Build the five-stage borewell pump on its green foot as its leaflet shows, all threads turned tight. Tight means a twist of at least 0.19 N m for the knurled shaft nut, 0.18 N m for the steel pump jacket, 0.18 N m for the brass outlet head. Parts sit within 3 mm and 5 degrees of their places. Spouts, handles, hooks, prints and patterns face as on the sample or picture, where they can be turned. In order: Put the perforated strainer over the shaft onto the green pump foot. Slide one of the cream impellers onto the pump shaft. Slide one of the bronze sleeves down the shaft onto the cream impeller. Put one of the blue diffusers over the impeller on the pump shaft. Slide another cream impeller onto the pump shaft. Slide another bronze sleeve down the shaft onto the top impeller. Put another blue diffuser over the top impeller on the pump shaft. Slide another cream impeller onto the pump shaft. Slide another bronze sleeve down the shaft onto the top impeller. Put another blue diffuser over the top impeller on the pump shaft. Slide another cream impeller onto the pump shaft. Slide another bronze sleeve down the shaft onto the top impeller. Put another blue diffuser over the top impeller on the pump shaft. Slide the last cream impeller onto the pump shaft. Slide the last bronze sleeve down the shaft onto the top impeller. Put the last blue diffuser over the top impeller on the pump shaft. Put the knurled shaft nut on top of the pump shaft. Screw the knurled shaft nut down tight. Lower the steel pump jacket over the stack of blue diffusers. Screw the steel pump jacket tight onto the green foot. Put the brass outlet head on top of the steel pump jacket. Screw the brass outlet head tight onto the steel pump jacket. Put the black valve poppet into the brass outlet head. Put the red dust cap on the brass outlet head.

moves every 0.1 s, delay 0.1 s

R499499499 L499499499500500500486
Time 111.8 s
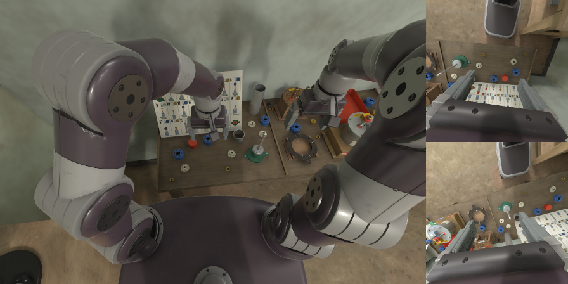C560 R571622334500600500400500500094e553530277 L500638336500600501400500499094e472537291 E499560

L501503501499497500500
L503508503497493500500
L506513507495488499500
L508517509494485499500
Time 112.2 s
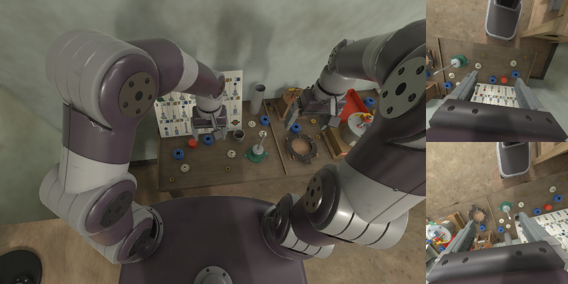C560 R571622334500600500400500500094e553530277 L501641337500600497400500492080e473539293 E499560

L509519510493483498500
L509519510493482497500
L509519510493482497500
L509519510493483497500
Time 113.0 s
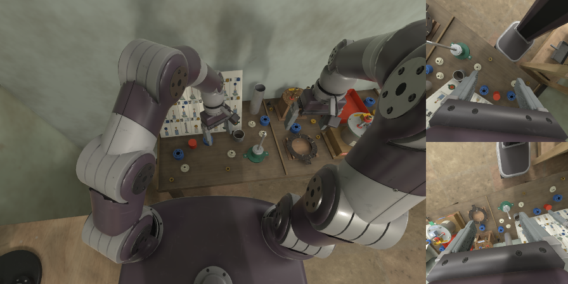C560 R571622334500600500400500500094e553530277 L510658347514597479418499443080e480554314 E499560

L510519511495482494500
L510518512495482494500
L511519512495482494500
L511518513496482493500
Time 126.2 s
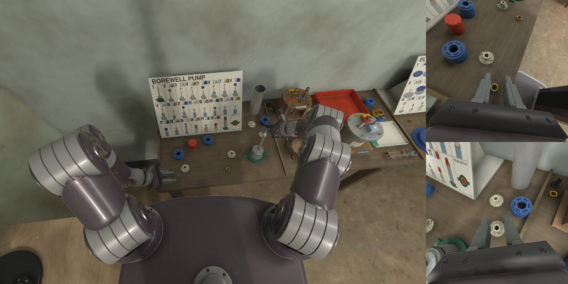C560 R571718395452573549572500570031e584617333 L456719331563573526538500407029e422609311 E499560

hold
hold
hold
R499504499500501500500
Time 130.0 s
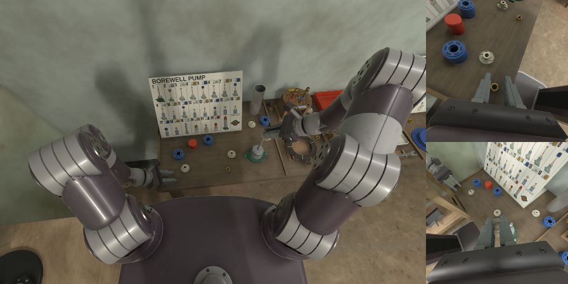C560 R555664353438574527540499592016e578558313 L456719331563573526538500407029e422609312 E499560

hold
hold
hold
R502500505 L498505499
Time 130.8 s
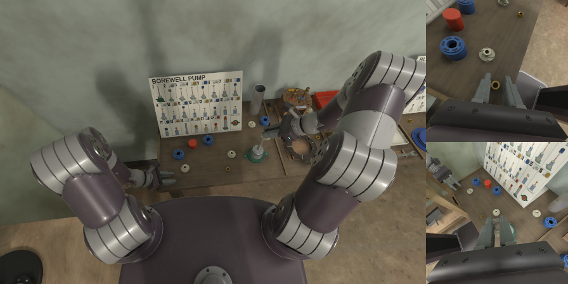C560 R555667357438574526539500592016e578562316 L456723331564573526538500407029e421613312 E499560

R502507507 L500501499500500500485
R501509501
R500509499
R500510499
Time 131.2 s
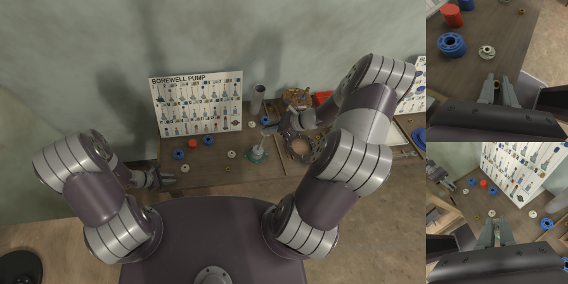C560 R556670362438574526539500592016e579565319 L455725331564573526538500407017e421614311 E499560

R500510499 L500499500
R501512499 L500493500
R501515499 L501486500
R500521499 L510478501
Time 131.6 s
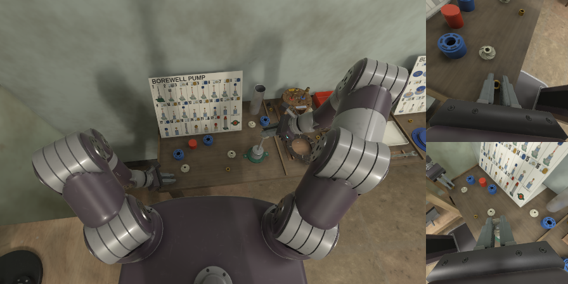C560 R556675362438574527539500592016e580569321 L455724331563573526538500407017e421613311 E499560

R500526499 L521472503
R501533499 L533473506
R501539499 L541476508500501500500
R500541499 L545477509
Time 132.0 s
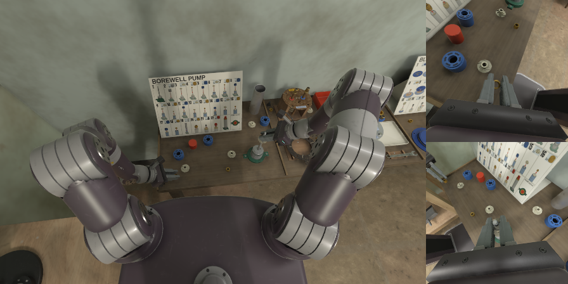C560 R556686362437573526539500592016e582579325 L464713333563573526538500407017e429603313 E499560

R500539499501500500500 L545478509500500499500
R500533498 L545478509
R500525498 L544478508
R500517499 L541479508
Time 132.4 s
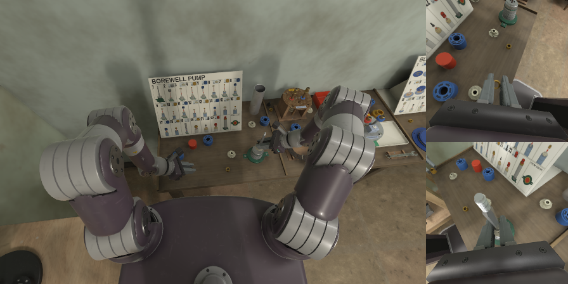C560 R556703362437573526538500592016e584595328 L483704336563574525538500407017e447593315 E499560

R500511499 L537481507
L527486505
L518491504
L509495503
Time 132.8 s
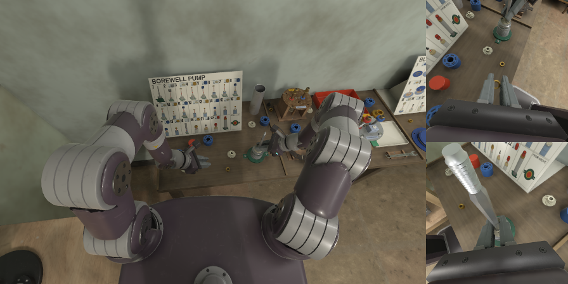C560 R556708362437573527539499592016e585600329 L499697340563573526538500407017e461587314 E499560

hold
hold
hold
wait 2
L501500499
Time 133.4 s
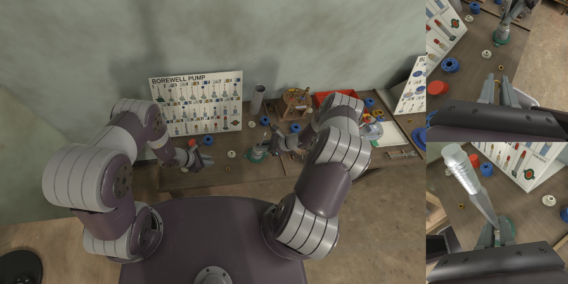C560 R556708362437573527539500592016e585600329 L501695340564573526538500407017e462586314 E499560

hold
hold
L500499500
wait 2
R500502498500500499515 L505497501
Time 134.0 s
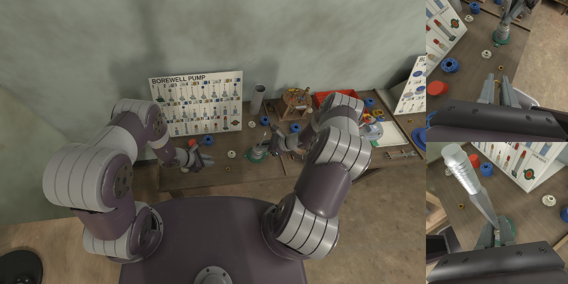C560 R556708362437573527539500592016e585600329 L502696340564573525538500407017e463586314 E499560

L513493502
L523488504
R500501497 L533483506
R504497495 L540480508
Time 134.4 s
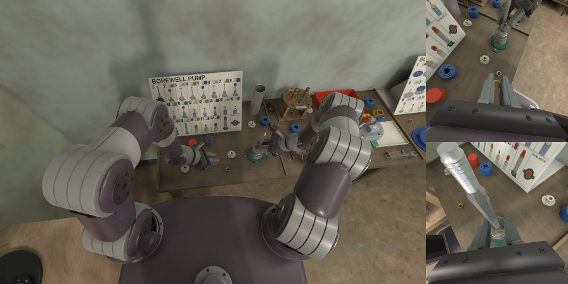C560 R557708362437573527539499592031e585600329 L509692342563573525538500407017e467584312 E499560

R511493493 L543478509501500500500
R521485493499501500500 L545477510
R529482495499503500539 L545477509500500500500
R534490507500508500500e520494494 L544478508e513494496
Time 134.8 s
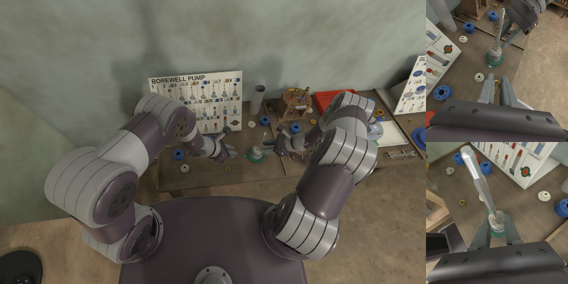C560 R563704360437573527540500592032e588597326 L528683346563573526538500407017e477578308 E499560

R536500522500514500500 L544478509
R535507530500518500500 L545477510
R535508533500519499500 L544478510
R535508532501519499500 L540480508
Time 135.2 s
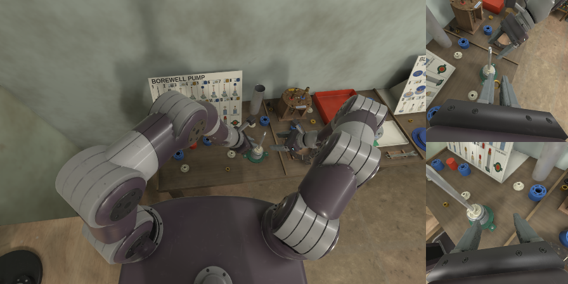C560 R578705369444573539558501581070e595598324 L548674350563573525538500407017e486574305 E499560

R535508532501519499500 L535481507
R536508532501519499500 L526485505
R536509532500519500500 L516491503
R536509532500519500500 L507495501
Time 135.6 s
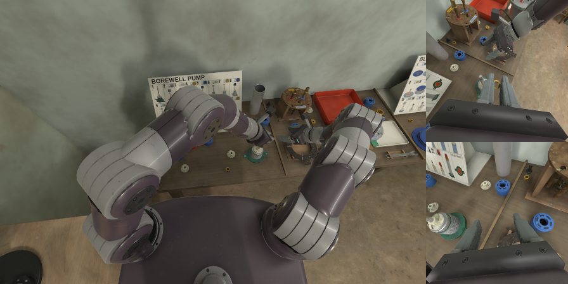C560 R594709383457573553578500563070e597606324 L562667352563573525538500407017e494572306 E499560

R536508532501519499500
R534508530501519499500
R531509527501517499500
R523508520501513499500
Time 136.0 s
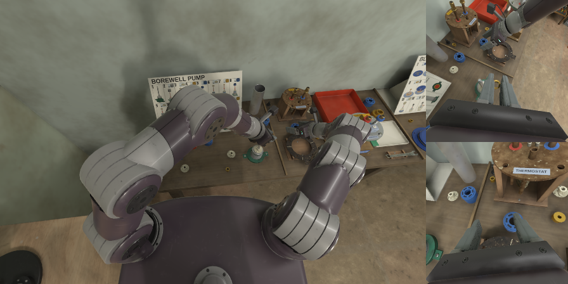C560 R609714396472573562592501540070e598617324 L563666353563573525538500407017e495572306 E499560

R515505513501509499500
R507501507
hold
hold
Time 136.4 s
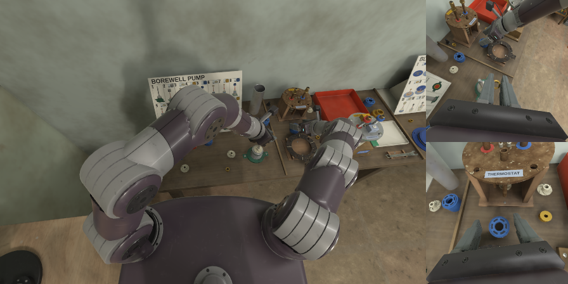C560 R615716401479573565595500530070e597625324 L563666353563573525538500407017e495572305 E499560

R499499499
hold
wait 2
L498499498
R498498499
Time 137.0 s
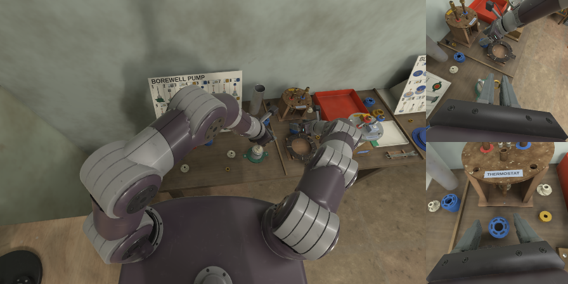C560 R615716401480573565595500530070e597625324 L563666353563573525538500407017e495572306 E499560

hold
hold
hold
L497499506
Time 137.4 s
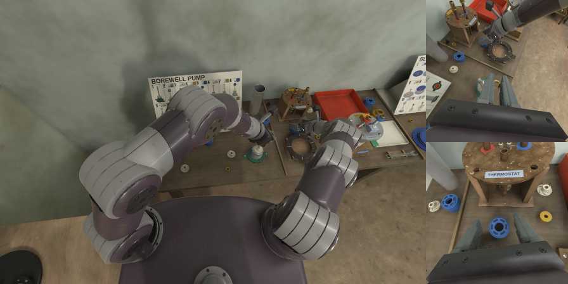C560 R615716402480573565595500530070e597625324 L563666353563573525538500407017e495572305 E499560

L496500514
L495502520
L495503521
L496505514
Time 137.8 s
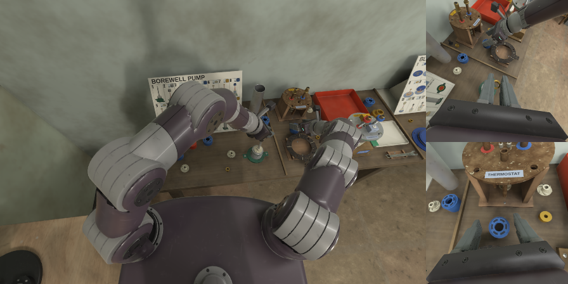C560 R615716402480573565595500530070e597625324 L562667359563573525537499407017e495573309 E499560

L498507505
L499508501
L499509499
L499510499
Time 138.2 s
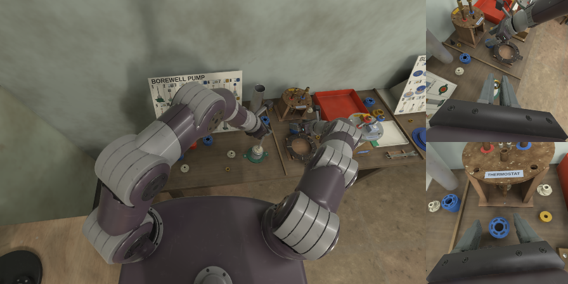C560 R615716401480573565595500530070e597625324 L561671362563573525537500407017e495576313 E499560

L499511499
L499513499
L499519498
L499527498
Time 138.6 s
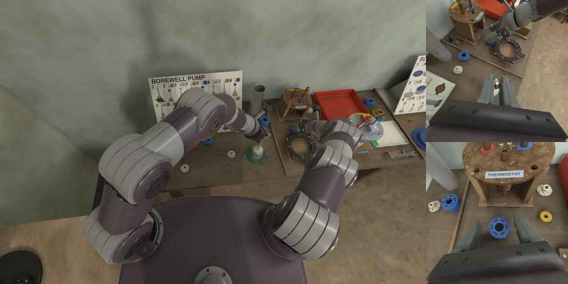C560 R615716401480573565595500530070e597625324 L561677362563573525538500407017e496580313 E499560

L499533498e506530505
L500539498e506533507
L499541498
L499535498
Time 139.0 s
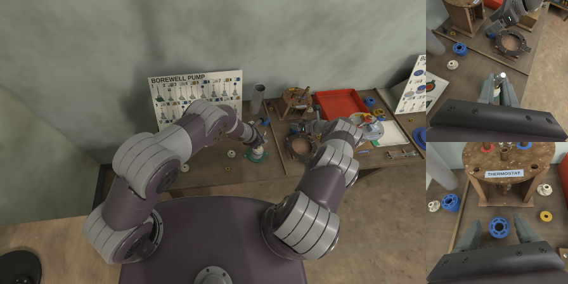C560 R615715401480573565595500530070e597624324 L561691363563573525538500407017e498591316 E499560

L499527498
L499518498
L499511498
L499505498
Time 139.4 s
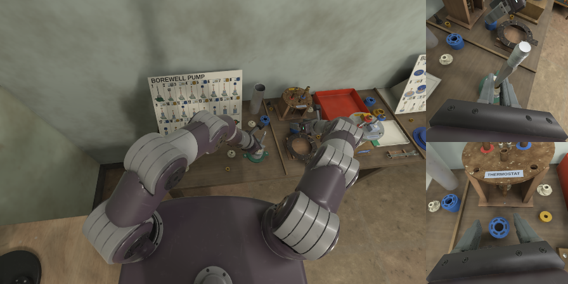C560 R615715401480573565595500530070e597623324 L561702363563573526538500407017e499603317 E499560

hold
hold
R499503500 L499504498500500501512
R499508501500501500500
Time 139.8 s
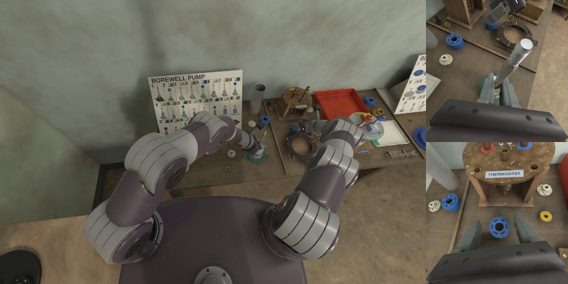C560 R615715402480573565595500530070e597624325 L562702363564573526538500407017e499604317 E499560

R499512501
R499512500 L499498499
R499510499 L494494496
R499509498 L488490494
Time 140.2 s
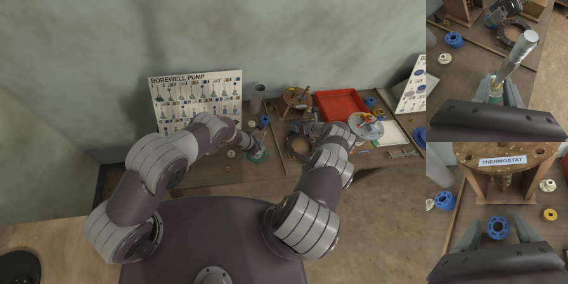C560 R615721402480573565596500529070e596630323 L561703362563573526538500407029e499605316 E499560

L480485491
R499500499500500500477 L472482487
R499498499 L465485482
L458491478
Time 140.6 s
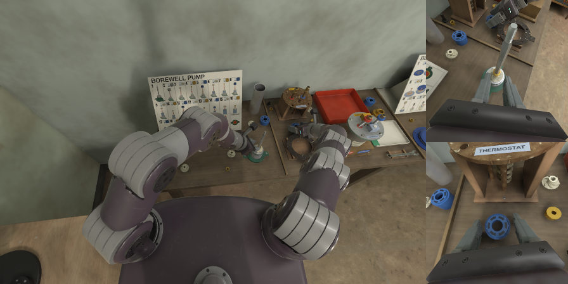C560 R615723402480573565596500530053e595635322 L551697358563573526538501407029e494597315 E499560

L455497476
R499497499 L455499475
R499491499 L458500476
R498484498 L462500479
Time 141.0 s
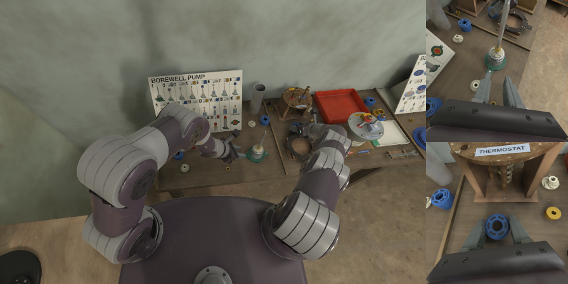C560 R615723402480573565596500530051e595635323 L533696349563573526538501407029e484590312 E499560

R491474492500499500500 L471500484
R483466484500497500500 L481500489
R475463476500495500500 L491499494
R469465471499494500500
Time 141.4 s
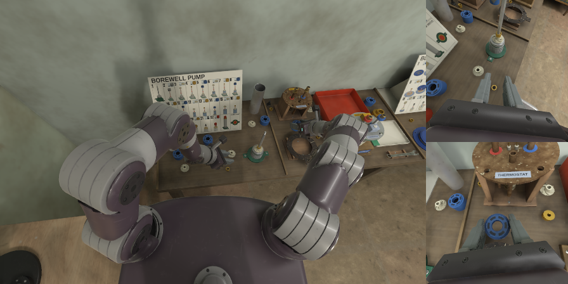C560 R611711398479573565595499531051e597618325 L522696343563573526538501407029e477588311 E499560

R467466469499494500500
R466466468499494501500
R466466469500494501500
R466466469500494501500
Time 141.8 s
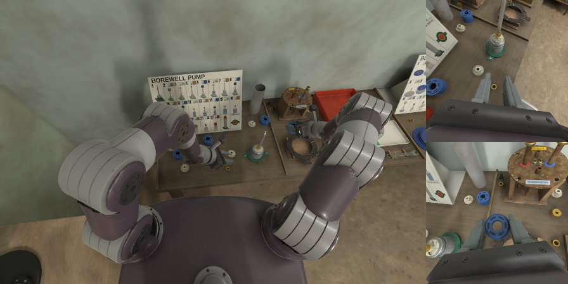C560 R598697385475573563592499538051e594595323 L522696343563573526538501407029e477587311 E499560

R466466469500494501500
R466466469500494501500
R466466469499493501500
R466466469499493501500
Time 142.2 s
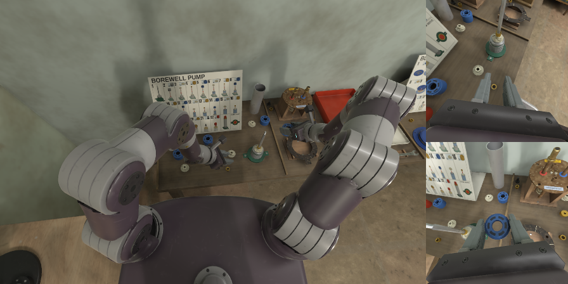C560 R584682372470573561589499545051e588577317 L522696343563573526538501407029e477587311 E499560

R466467469500494501500
R466468469500494501500
R467473469500494501500
R469480471500494501500
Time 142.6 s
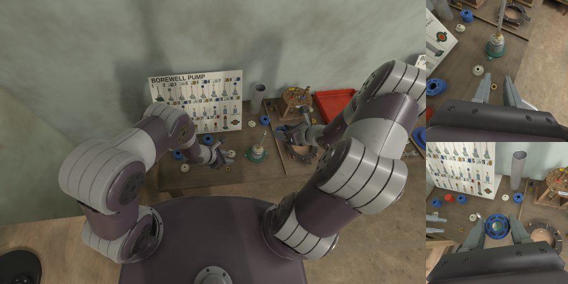C560 R570669359465573558585499552051e581562309 L522696344563573526538501407029e477588311 E499560

R475488477500495501500
R483495485
R491499492
R497499497500499500500
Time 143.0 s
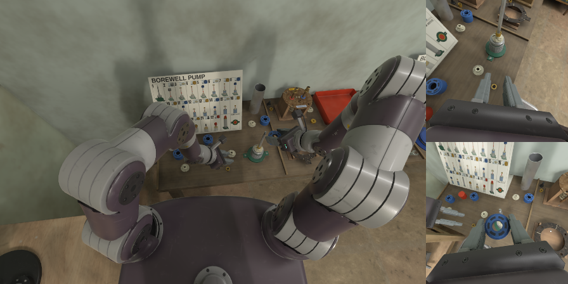C560 R561665351462573556582500557051e575555304 L522696344563573526538501407029e477588311 E499560

hold
hold
R497499505
R494499513
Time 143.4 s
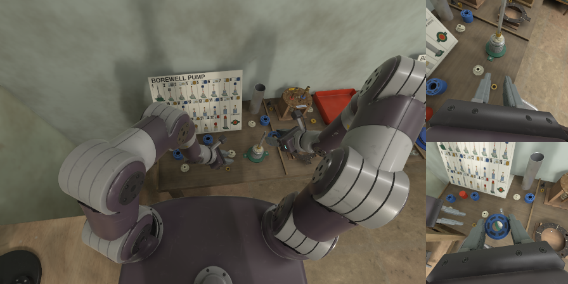C560 R561665351461573556582500557051e575555304 L522696344563573526538501407029e477587311 E499560

R490500521
R489501524
R491504520
R494507513
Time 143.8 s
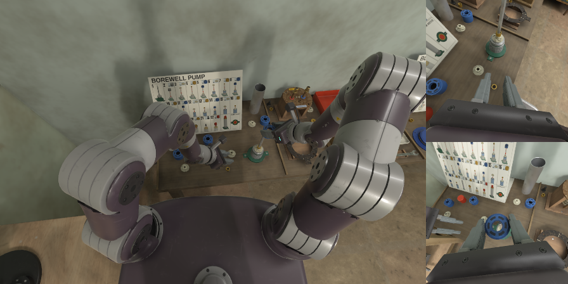C560 R558666360461573556582500557051e572557308 L522696344563573526538501407029e477588311 E499560

R497510505
R499512500
R500514499
R500517499
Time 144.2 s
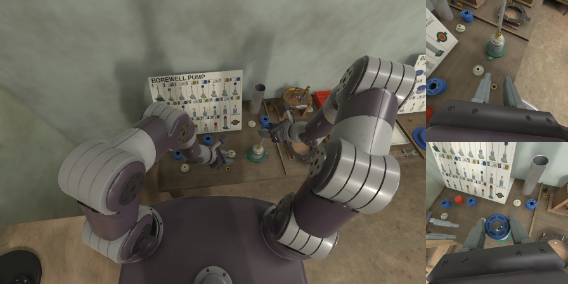C560 R557671363461573556582500557051e572561312 L522696344563573526538501407029e477587311 E499560

R499525499e508521518 Le500500499
R499533499e509529521
R500539499
R500541498
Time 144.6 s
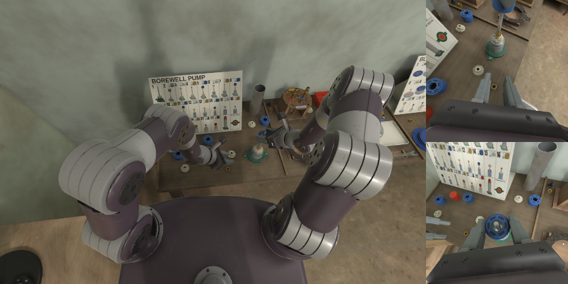C560 R557684363461573556582500557051e575571319 L522696343563573526538500407029e477588311 E499560

R500539498
R500536498
R499528498
R499518499
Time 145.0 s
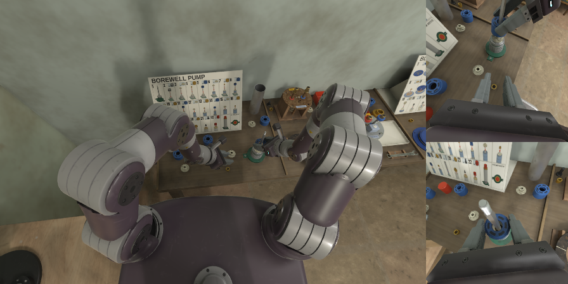C560 R557701363461573556582500557051e577588324 L522696343563573526538501407029e477588310 E499560

R499509499
hold
hold
hold
R499502499 L491500500500499499500
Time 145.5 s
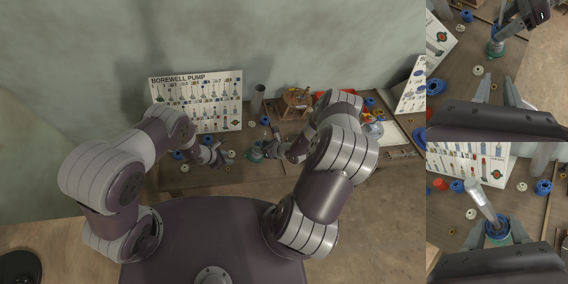C560 R557704363461573556582500557051e578593325 L522696343563573526538501407029e477588310 E499560

R500505499 L482500502500498499500
R499506499 L469499504500496500500
R499505499 L458499505500495500500
R499503498 L450499506500494500500
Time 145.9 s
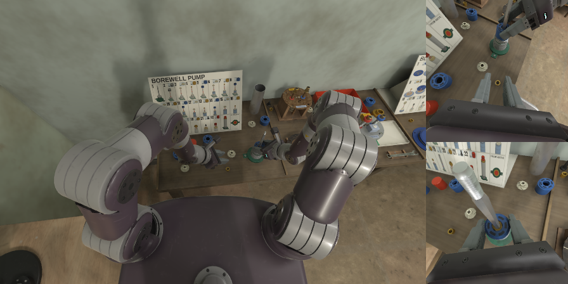C560 R557706363461573556582500557051e578595325 L515696345562573528541500409029e472588312 E499560

R499501498500500500519 L446499507500493500500
R499500499 L444499508500493500500
L444500508500493501500
L444500508500493501500
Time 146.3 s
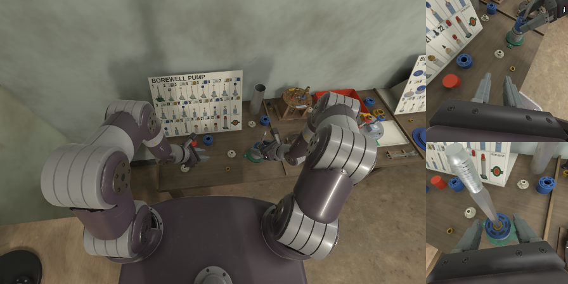C560 R557707363461573556582500557070e578596326 L492696348560573534549500413029e456587314 E499560

R500498498 L444500507500493500500
R503494495 L444500508500493500500
R506488491 L443500508500493501500
R510480485 L444499508500492501500
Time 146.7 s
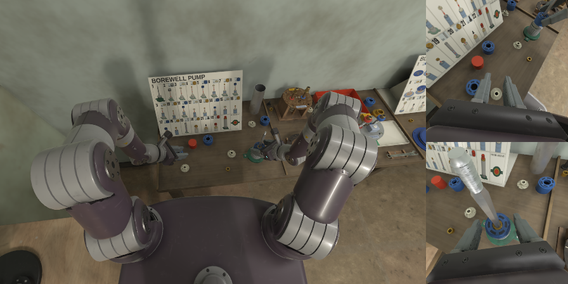C560 R558706362461573556582500557070e579595325 L468696352556572540558500418029e439587314 E499560

R512472481 L444499508500492500500
R507464483 L444500508500493500500
R500457488 L444500508500493501500
R492452494 L446500508500493501500
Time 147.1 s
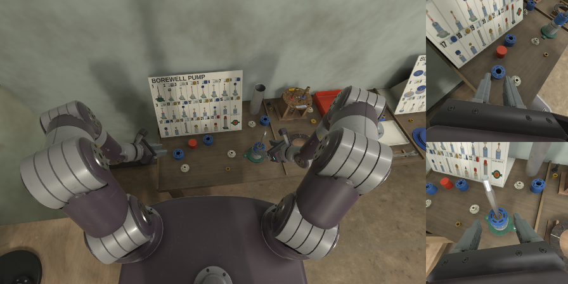C560 R561695355461573556582500557070e583584319 L444696356552572545566500425029e423589312 E499560

R486450498 L451500507500494501500
R480451500 L463500505500495501500
R475454499 L476499504
R471459499 L489499502500498501500
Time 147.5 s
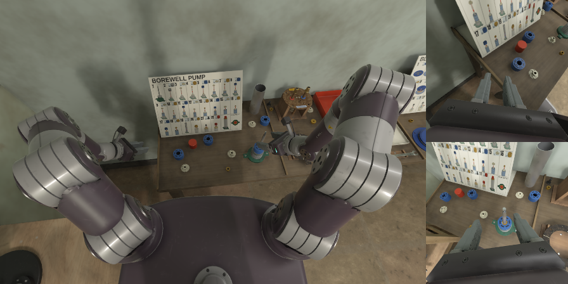C560 R557675354462573556582499557070e575564312 L424696359548573549572500431029e413591310 E499560

R470466499 L497499500
R477476500
R485485500
R493493499
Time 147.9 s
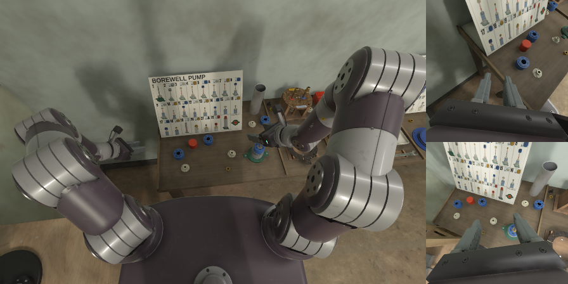C560 R545660354462573556582499557070e563551304 L421696360546573550573500432029e412591310 E499560

R498497499
R500499499
R500499499500500500500
hold
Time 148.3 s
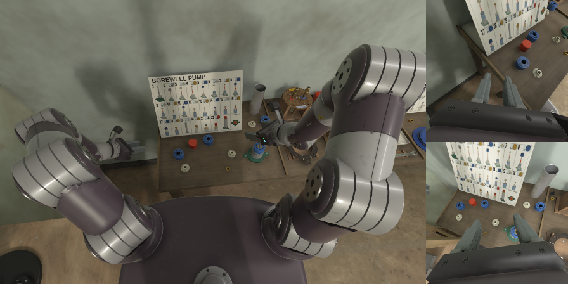C560 R543659354461573556582500557070e561549303 L421696360546573550573500432029e412591310 E499560

hold
R501500499
L501499500
L502499500
hold
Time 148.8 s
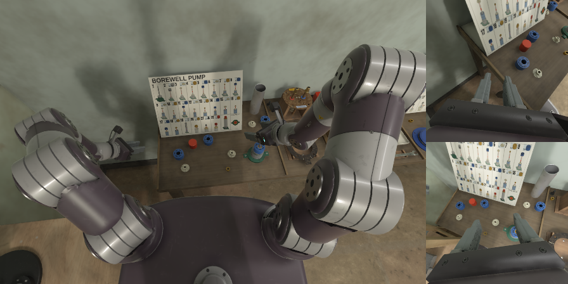C560 R543659354461573556582500557070e561550303 L421696360546573550573500432029e412591310 E499560

hold
hold
B500498501
B502493502
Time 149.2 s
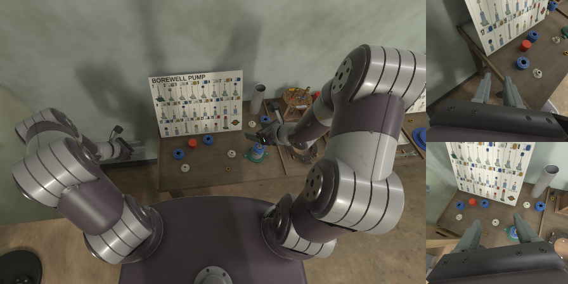C560 R543659354461573556582500557070e561550303 L422696360546573550573500432029e413591310 E499560

B504486504
B506478507
B508471509
B510464511
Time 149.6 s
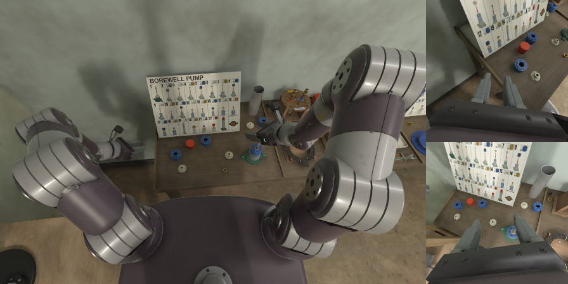C560 R544659354462573556582499557070e561550303 L422696360546573550573500432029e413591310 E499560

B511458513
B513452515
B514447516
B516442518
